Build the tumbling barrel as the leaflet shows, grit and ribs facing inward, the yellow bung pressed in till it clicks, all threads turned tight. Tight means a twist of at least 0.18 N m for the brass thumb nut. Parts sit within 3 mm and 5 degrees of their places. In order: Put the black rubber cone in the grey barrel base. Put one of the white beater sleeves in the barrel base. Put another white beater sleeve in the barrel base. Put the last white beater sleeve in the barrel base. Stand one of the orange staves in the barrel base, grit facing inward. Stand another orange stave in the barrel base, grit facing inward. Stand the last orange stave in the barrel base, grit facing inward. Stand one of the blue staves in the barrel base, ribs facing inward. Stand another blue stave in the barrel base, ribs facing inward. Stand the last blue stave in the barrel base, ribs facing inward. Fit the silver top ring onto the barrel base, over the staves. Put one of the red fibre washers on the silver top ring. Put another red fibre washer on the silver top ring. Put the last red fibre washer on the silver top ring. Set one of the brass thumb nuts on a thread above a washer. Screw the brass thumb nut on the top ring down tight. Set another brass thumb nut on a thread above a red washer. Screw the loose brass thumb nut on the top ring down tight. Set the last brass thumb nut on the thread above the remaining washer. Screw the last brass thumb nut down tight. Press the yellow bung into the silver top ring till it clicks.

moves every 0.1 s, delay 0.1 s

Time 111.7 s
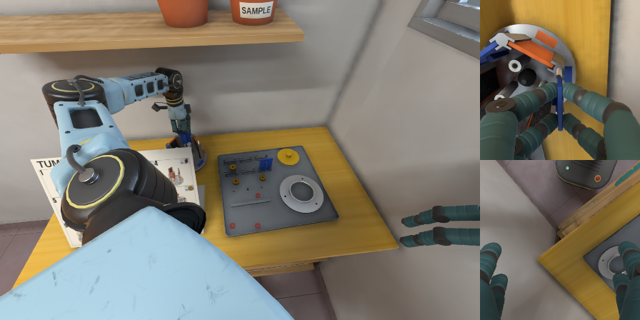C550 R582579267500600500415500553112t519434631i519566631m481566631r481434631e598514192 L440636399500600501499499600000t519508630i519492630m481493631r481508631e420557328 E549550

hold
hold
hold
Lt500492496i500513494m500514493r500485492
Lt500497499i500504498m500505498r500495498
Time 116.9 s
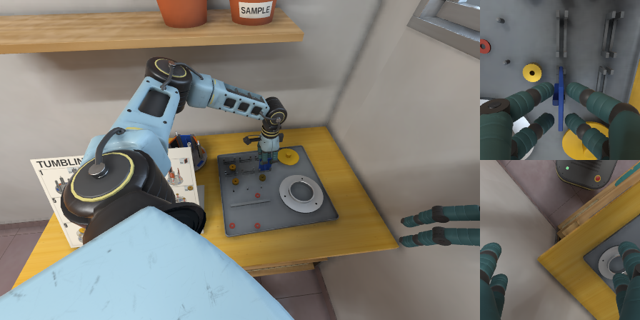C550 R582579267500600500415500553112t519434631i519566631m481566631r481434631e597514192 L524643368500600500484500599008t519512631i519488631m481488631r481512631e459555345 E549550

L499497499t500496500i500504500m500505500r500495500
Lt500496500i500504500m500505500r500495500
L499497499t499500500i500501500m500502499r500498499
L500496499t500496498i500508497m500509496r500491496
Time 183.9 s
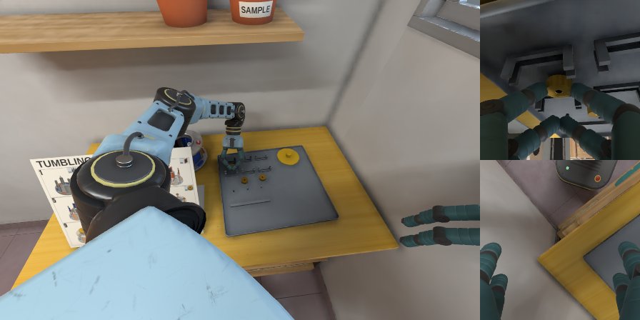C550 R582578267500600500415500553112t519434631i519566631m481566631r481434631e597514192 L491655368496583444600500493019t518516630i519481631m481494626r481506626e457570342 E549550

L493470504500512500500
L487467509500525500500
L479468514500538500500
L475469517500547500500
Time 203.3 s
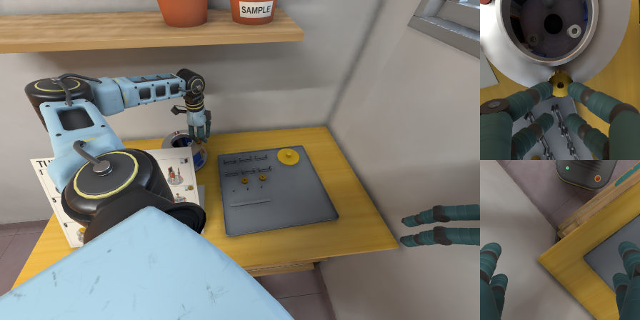C550 R582578267500600500415500553112t519434631i519566631m481566631r481434631e598514192 L462629385501600500495501600014t519515631i519485631m481486631r481514631e417555326 E549550

L495499511500416501500
L492499509501416500500
L490499507501416500500
L489499505501420500500
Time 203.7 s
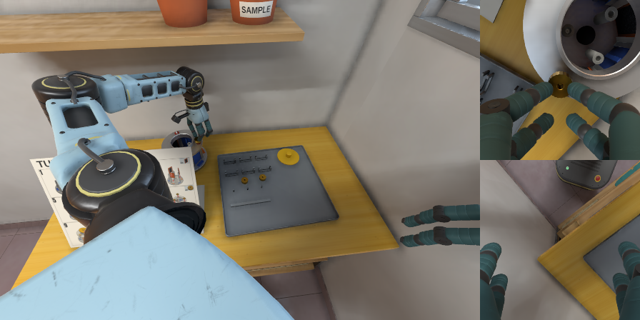C550 R582578267500600500415500553112t519434631i519566631m481566631r481434631e597514192 L460629389500600500420500560014t519515631i519485631m481486631r481514631e418555327 E549550

L491503502500440500500
L495507500500468500500
L502508498500509500500
L507507497500543500500
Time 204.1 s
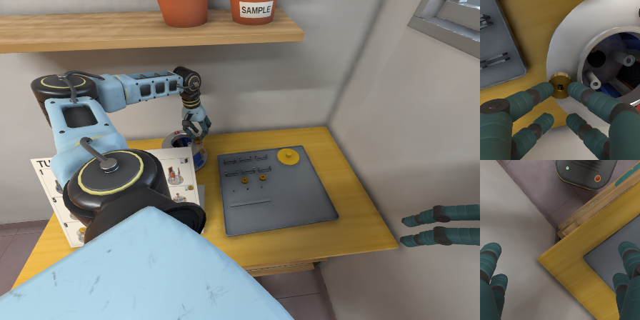C550 R582578267500600500415500553112t519434631i519566631m481566631r481434631e598514193 L458630390500600500402500517013t519515631i519486631m481486631r481514631e418555327 E549550

L509506495500567500500
Re500500500 L510506492500578500500t500499500e500504500
L509506489500583500500i500498501
L507506487500585499500t500498500
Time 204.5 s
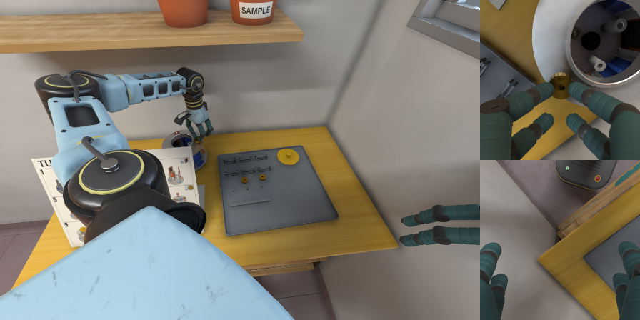C550 R582578267500600500415500553112t519434631i519566631m481566631r481434631e597514193 L461630389500600500437500578013t519516631i519487630m481486631r481514631e419555328 E549550

L504506486500586499500
L502506485500586499500
L499506485500586499500t499498500i500498501
L496506486500585499500
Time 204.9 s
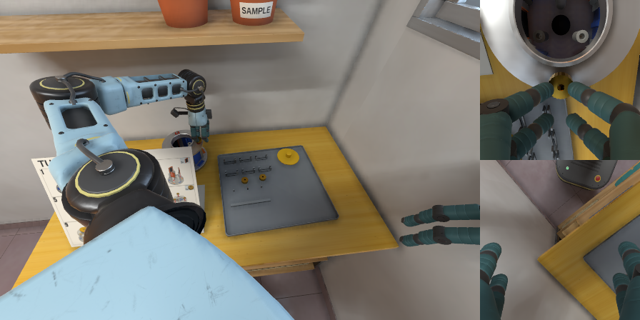C550 R582578267500600500415500553112t519434631i519566631m481566631r481434631e598514193 L462630385499600500521500598013t519515631i519486630m481486631r481514631e417555326 E549550

L493506487499585499500e492501491
L491506488499586499500i500498502e492501491
L489506490498586499500e493503490
L487506493498586499500
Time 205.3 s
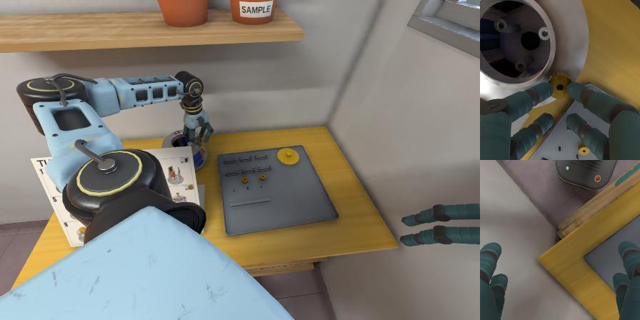C550 R582578267500600500415500553112t519434631i519566631m481566631r481434631e597514193 L459629382499600501589500546013t519514631i519485631m481486631r481514631e414554323 E549550

L486506496498586500500
L486506498499586500500
L487506502499585500500
Re500500501 L487507504498585500500e500502500
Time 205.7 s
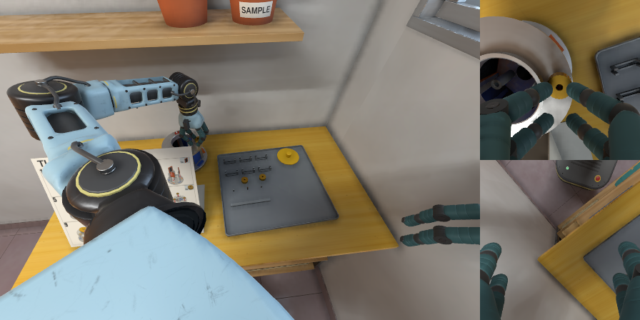C550 R582578267500600500415500553112t519434631i519566631m481566631r481434631e597514193 L455630382499600501592501461013t518514631i519485631m481486631r481514631e412554322 E549550

L489507507498585500500e502503502
L491507509498586501500e504503505
L494507511498586501500t499500501e507502507
L497506511499582501500t500501501
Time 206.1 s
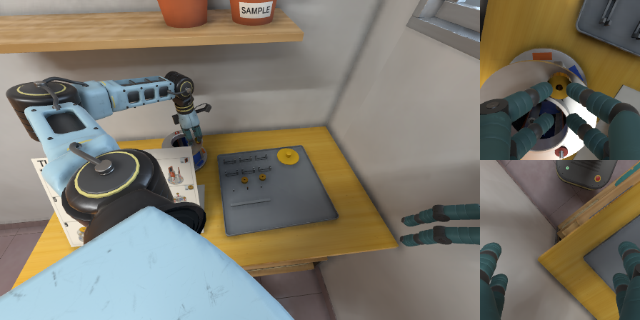C550 R582578267500600500415500553112t519434631i519566631m481566631r481434631e597514194 L453630385500600501529501404013t518514631i519485631m481486631r481514631e413555322 E549550

L498502509499561501500i500500502
L499498504499533501500
L499498498499493501500t500501500
L499498492499459501500
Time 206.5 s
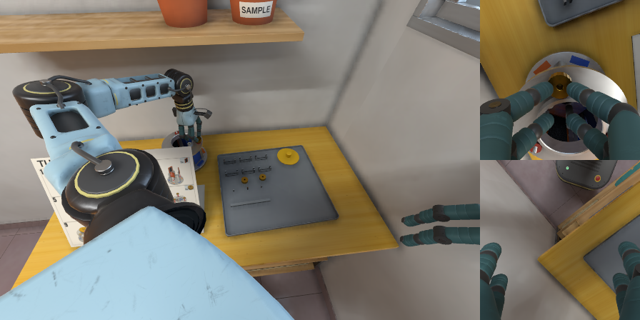C550 R582578267500600500415500553112t519434631i519566631m481566631r481434631e597514193 L452629386500600500483501401013t518514632i519486632m481486631r481514631e414555322 E549550

L500499487499435501500
L503499485500423501500i500499500e496500495
L506499486500419500500e497501496
L508499488500417500500i500500499e499501497
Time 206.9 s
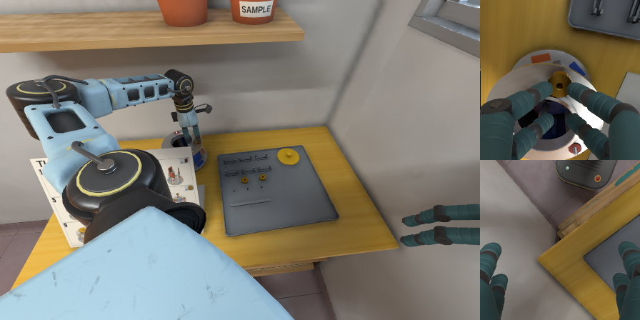C550 R582578267500600500415500553112t519434631i519566631m481566631r481434631e598514192 L453629383500600500552500415014t518515631i519485632m481486631r481514631e412554321 E549550

L510499490500416500500e501502499
L512500493500416500500i500500499
L513499495500416500500
L514499498500416500500
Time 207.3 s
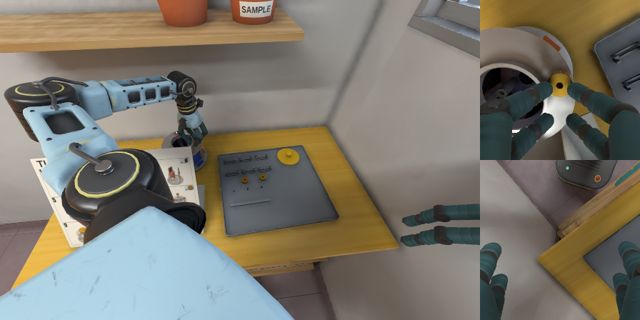C550 R582578267500600500415500553112t519434631i519566631m481566631r481434631e598514192 L456629381500600500599500485013t518515631i519485631m481486631r481514631e413555321 E549550

L513499501500416500500
L512499504500416500500
L510500507500416500500e510502509
L509499509500416500500e510502510
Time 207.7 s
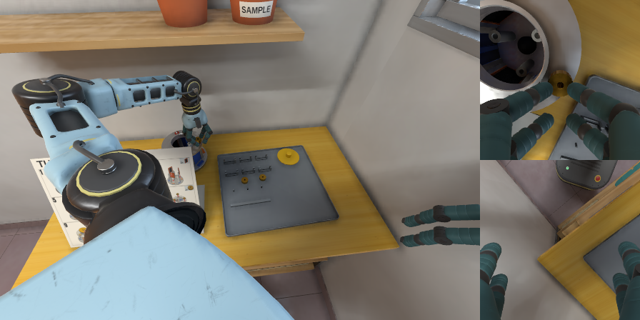C550 R582578267500600500415500553112t519434631i519566631m481566631r481434631e598514192 L460629382500600500574500567013t518515631i519485631m481486631r481514631e415554323 E549550

L506499510500415500500e510503509
L504499511500415500500e509501508
L500499512500416500500e508501507
L498499512500416500500e507501507
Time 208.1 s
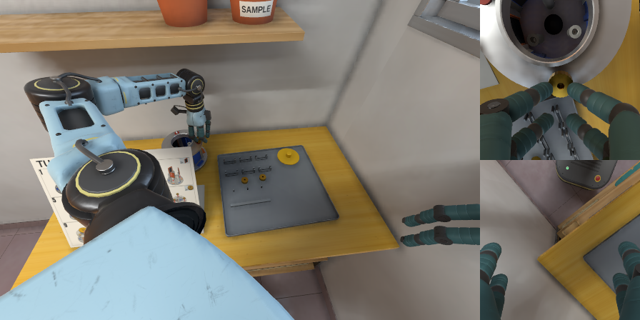C550 R582578267500600500415500553112t519434631i519566631m481566631r481434631e597514192 L462629385501600500495500600013t518515631i519485631m481486631r481514631e417555326 E549550

L495499511500416501500e506501505
L492499509500416501500
L490499507500416501500
L489499505501420500500
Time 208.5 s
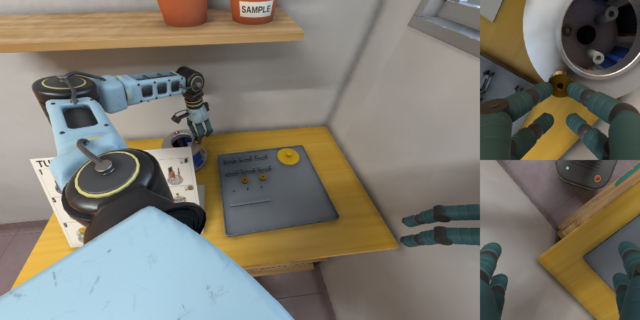C550 R582578267500600500415500553112t519434631i519566631m481566631r481434631e597514192 L460629389500600500420500560013t518515631i519485631m481486631r481514631e418555327 E549550

L491499502501440500500
hold
L497499499500484500500
hold
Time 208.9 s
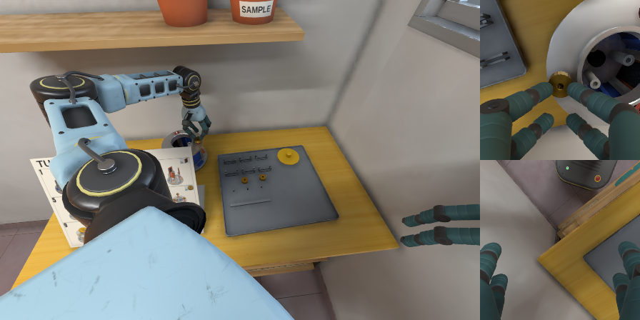C550 R582578267500600500415500553112t519434631i519566631m481566631r481434631e598514192 L458629390500600500401500513013t518515631i519485631m481486631r481514631e418555326 E549550

hold
hold
L500504499
L501507499500504500500
L504507498500524500500
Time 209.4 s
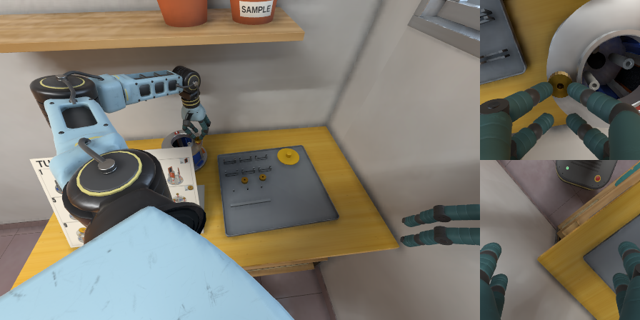C550 R582578267500600500415500553112t519434631i519566631m481566631r481434631e598514192 L457629390500600500401500511013t518514631i519485631m481486631r481514631e418555327 E549550

L508506496500548500500
L510506494500568500500
L511506491500579500500t501500500
L509506489500583500500
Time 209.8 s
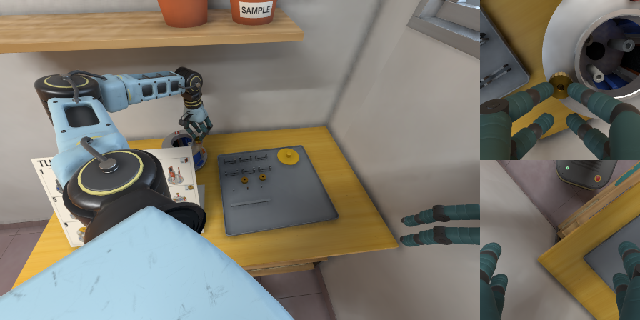C550 R582578267500600500415500553112t519434631i519566631m481566631r481434631e597514193 L460630390500600500416500554013t518515631i519486631m481486631r481514631e419555328 E549550

Re500500501 L507506487500585500500e496503496
L504506486500585499500t500499501
L501506485500585499500
L498506485499585499500i500499501
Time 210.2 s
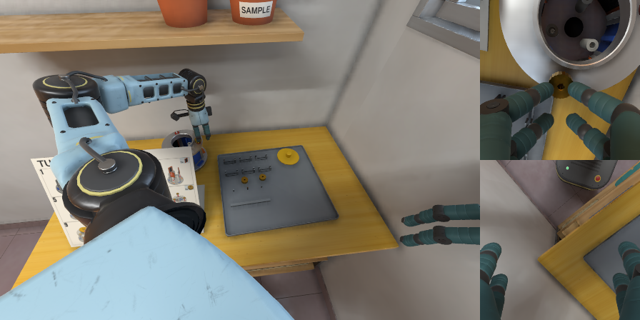C550 R582578267500600500415500553112t519434631i519566631m481566631r481434631e597514193 L462630387499600500488500599013t519515631i519486631m481486631r481514631e418555327 E549550

L495506486499585499500t499499501
L492506487499585499500
L490506489499585499500e492500490
L488506491499585499500i500500501e492502490
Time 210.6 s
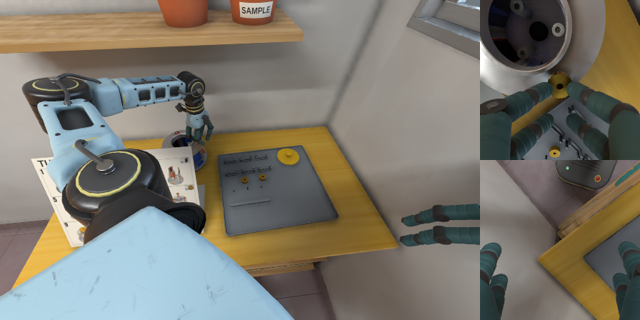C550 R582578267500600500415500553112t519434631i519566631m481566631r481434631e597514193 L460630383499600501569500572013t519514631i519485631m481486631r481514631e415554324 E549550

L486506493498585500500e493502492
L485506496498585500500t499501501i500501501e495501494
L485506499498585500500e497500497
L486506503498585500500t499502501e499500499
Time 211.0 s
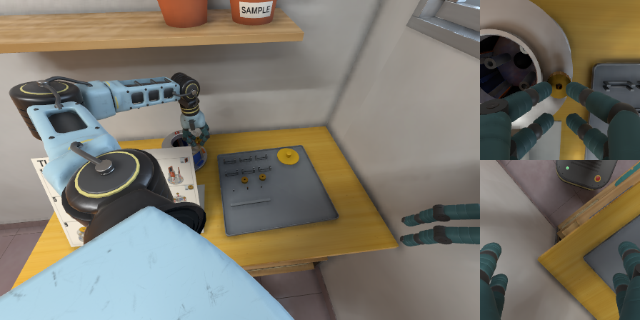C550 R582578267500600500415500553112t519434631i519566631m481566631r481434631e597514194 L457630381500600501600500493013t519513631i519484631m481486631r481514631e412555322 E549550

L487507505499585500500e501501501
L489507508499585500500i500502500e503501504
L491507510499585501500t500502500e505501505
L495507512499585501500t500503500e508501509
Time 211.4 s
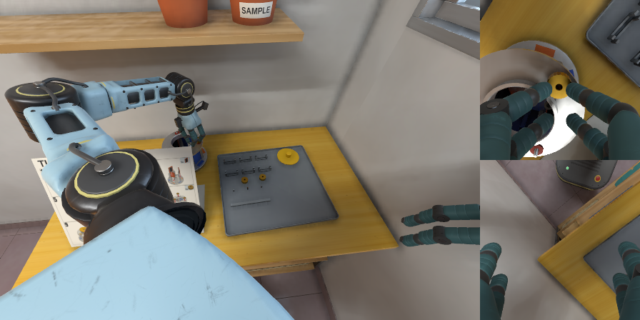C550 R582578267500600500415500553112t519434631i519566631m481566631r481434631e598514194 L453630383501600501558500418013t518513631i519485631m481486631r481514631e412555322 E549550

L497506512499581502500e509501510
L499502509499561501500
L500498504499533501500
L500497497499493501500i500501501
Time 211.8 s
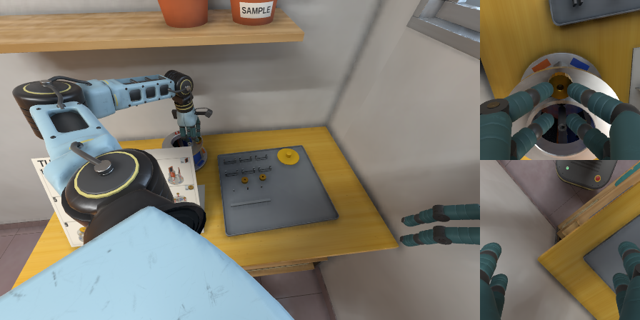C550 R582578267500600500415500553112t519434631i519566631m481566631r481434631e598514193 L453630387501600500484500401013t518515631i519486631m481486631r481514631e414555323 E549550

L499497491500458501500t501501501
L500498487500434501500
L503498485500422501500t501499500e496499494
L506499486500418500500e497501495
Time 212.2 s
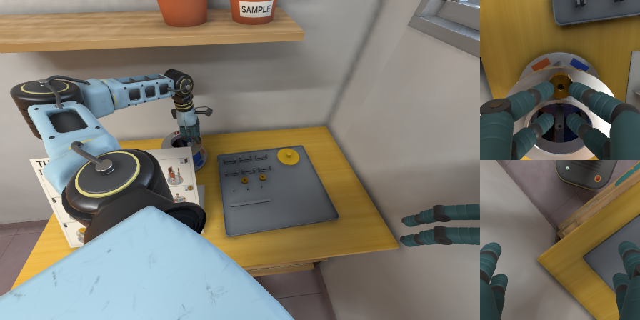C550 R582578267500600500415500553112t519434631i519566631m481566631r481434631e598514192 L453629384500600500522500403014t519516632i519486632m481486631r481514631e413554321 E549550

L508499488500417500500t500499500e498502497
L510499490500416500500i500499500e500501501
L512499493500416500500i500499499e502501502
L513499495500416500500
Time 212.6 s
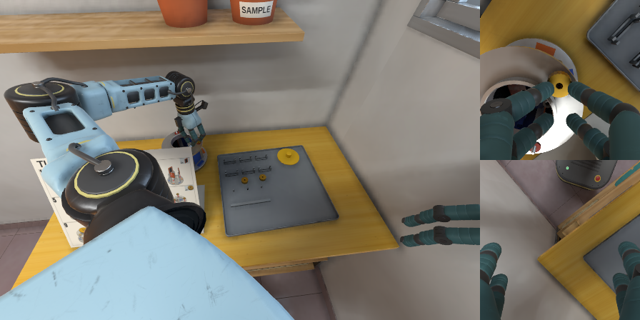C550 R582578267500600500415500553112t519434631i519566631m481566631r481434631e598514192 L455630381500600500589500454013t519515631i519486632m481486631r481514631e412555320 E549550

L514499498500416500500
L513499501500416500500
L512499504500416500500
L510500507500416500500
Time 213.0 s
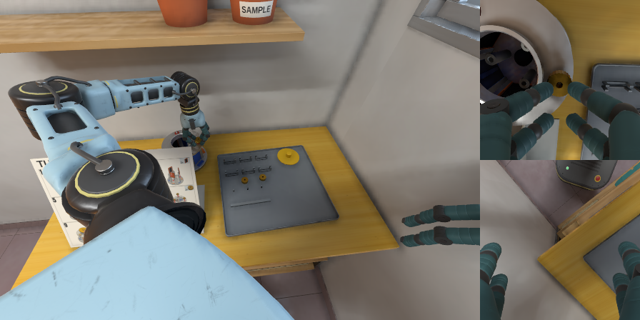C550 R582578267500600500415500553112t519434631i519566631m481566631r481434631e598514192 L459629381500600500592500539013t519515632i519486631m481486631r481514631e414554322 E549550

L509500509500416500500
L506499510500415500500
L504499511500415500500
Re500500502 L501499512500416500500e508504508
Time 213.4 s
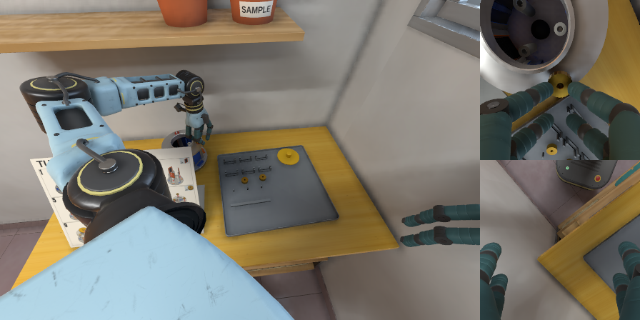C550 R582578267500600500415500553112t519434631i519566631m481566631r481434631e598514192 L462629384500600500528500596013t519515632i519486631m481486631r481514631e417554325 E549550

L498499512501416501500
L495499511501416501500
L492499510500416501500
L490499507500416500500
